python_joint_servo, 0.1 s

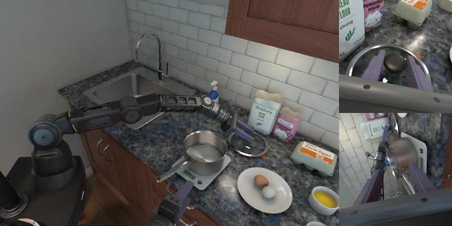R joints 70 62 80 123 -44 12 48, 563 -31 1062, 51 82 -28, -14 -23 -96, 52. L joints 14 74 -18 26 60 36 104, 889 320 965, 82 -29 -49, -33 -94 0, 40. Torso joints 582. Camera 504 -434 1687, 1 79 -61, 100 -2 -1
right.servo_j([1.220, 1.090, 1.401, 2.145, -0.766, 0.206, 0.835])
right.gripper.move(0.052)
left.servo_j([0.238, 1.295, -0.320, 0.447, 1.049, 0.635, 1.812])
left.gripper.move(0.040)
torso.move(0.582)

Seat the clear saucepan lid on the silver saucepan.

right.servo_j([1.221, 1.090, 1.402, 2.146, -0.766, 0.206, 0.834])
left.servo_j([0.224, 1.242, -0.306, 0.529, 1.058, 0.616, 1.778])
left.gripper.move(0.001)
